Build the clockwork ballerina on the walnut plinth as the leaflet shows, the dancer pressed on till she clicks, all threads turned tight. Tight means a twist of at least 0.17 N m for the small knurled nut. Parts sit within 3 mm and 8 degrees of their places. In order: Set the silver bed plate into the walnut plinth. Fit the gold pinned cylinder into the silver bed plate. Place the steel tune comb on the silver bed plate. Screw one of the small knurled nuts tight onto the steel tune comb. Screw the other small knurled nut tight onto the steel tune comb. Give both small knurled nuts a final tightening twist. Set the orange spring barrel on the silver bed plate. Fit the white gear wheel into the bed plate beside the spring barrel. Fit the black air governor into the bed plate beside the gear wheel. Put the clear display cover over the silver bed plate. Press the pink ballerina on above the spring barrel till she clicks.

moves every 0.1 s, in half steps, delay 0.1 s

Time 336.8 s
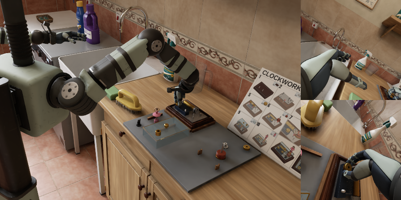C530 R538672538499600499497501600018t511523604i520553605m505554605r492534549e501577483 L415622606593515466466499406081t513510603i518411604m503411605r489410602e304601560

R497500497500604500500t503514497i499493498m499492497r500501498
R497500497500604500500
R497500499500604500500
R497500499498606501500i499491497
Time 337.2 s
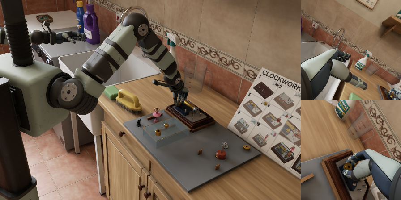C530 R538672537500600500567501575017t512524604i520554605m505554605r492536547e488568490 L415622606593516466466499406081t513510603i518411604m503411605r489410602e304601560

R497500499498606501500
R499500498500606500500
R499500498500606500500
R499500498500606500500t501509498i498494499m500494498
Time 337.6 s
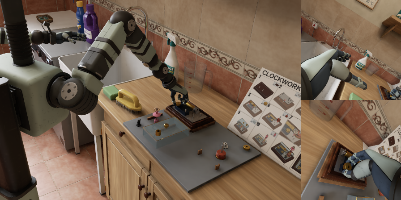C530 R538671537500600499600500507017t513524604i521554605m505554605r492536547e477571503 L415622606593515466466499406081t513510603i518411604m503411605r489410602e304601560

R499500498499604498500
R499500498499604498500t501511497
R501500497500604500500t501513496i499493498m500493497
R501500497500600500500t502514496
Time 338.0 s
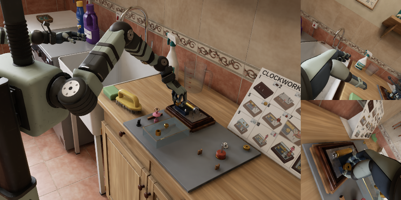C530 R538671537501600499576499435018t512523605i520554606m505553605r492536547e476585513 L415622606593515467466499406081t513510603i518411604m503411605r489410602e304601560

R498500501500576500500
R498500501501536502500
R497500499501508502500
hold
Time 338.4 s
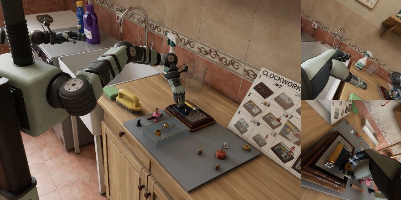C530 R538671538500600499531499405017t512524604i520554606m505554605r492536547e478603519 L416622606593516466466499406081t513510603i518411604m503411605r489410602e304601560

R499500498
Rt501506499i499496499m500495499
Rt499500500i500499500m500499500
Rt500499500i500501500m500501500
Rt500499500
Rt500499500m500501500
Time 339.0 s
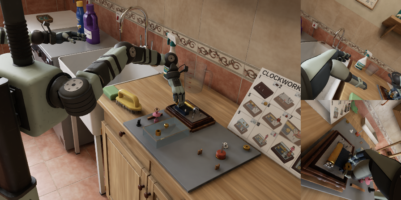C530 R538671538500600499531499405020t512523605i521556606m505556606r492536547e478604519 L415622606593515466466499406081t513510603i518411604m503411605r489410602e304601560

Rt500498500i499500500
Rt500495500i499504500m500504500
Ri499506499m500505499r500499504
Rt501497500r500499505
